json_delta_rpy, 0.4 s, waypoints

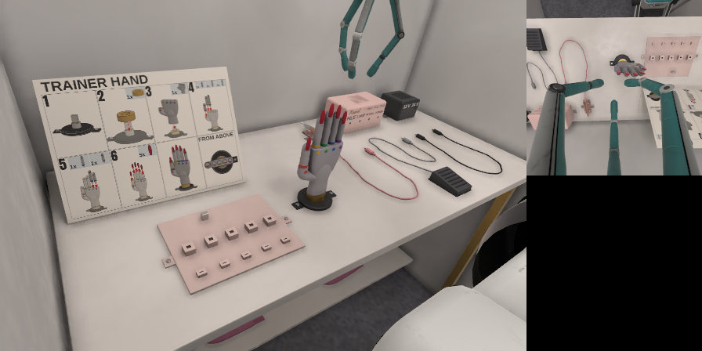R 548 -378 328, 1 2 -100, 53 85 2, 46, tips 0 -30 200, 25 15 200, -25 14 199. Camera 68 182 525, 67 -48 -56, -54 -84 8

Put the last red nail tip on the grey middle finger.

{"arm": {"position": {"x": 9.5, "y": -51.0, "z": 27.2}, "rotation": {"roll": -1.3, "pitch": 0.5, "yaw": 0.9}, "grip": 0.29, "thumb": {"thumb_x": 0.0, "thumb_y": -1.7, "thumb_z": -0.1}, "index": {"index_x": 2.3, "index_y": 1.4, "index_z": -0.1}, "middle": {"middle_x": -1.9, "middle_y": 1.4, "middle_z": -0.1}}}
